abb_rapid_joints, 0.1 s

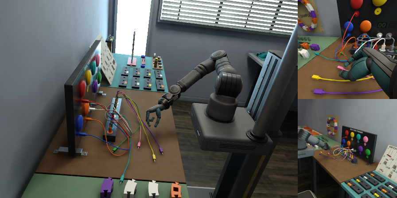R joints 102 79 59 137 -32 9 -16, 376 20 91, 0 76 -64, 100 -1 0, 8, tips 12 25 105, 13 54 105, 5 37 62. Torso joints 589. Base. Camera 488 941 734, -7 -88 -48, -99 2 12
MoveAbsJ [102.4,79.4,58.7,136.5,-32.0,8.7,-15.9], vmax, fine, tool0;
g_MoveTo 8.1;
Set_thumb [12.3,24.5,104.5];
Set_index [12.9,53.7,104.9];
Set_middle [5.3,36.8,62.0];
Set_torso [588.8];
Set_base [0.0,0.0,0.0];

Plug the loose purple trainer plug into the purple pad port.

MoveAbsJ [101.0,86.0,52.6,134.1,-37.2,14.7,-23.3], vmax, fine, tool0;
g_MoveTo 8.2;
Set_thumb [12.4,24.6,104.5];
Set_index [12.7,54.0,104.9];
Set_middle [5.3,36.8,62.1];
Set_base [0.0,-0.1,0.0];
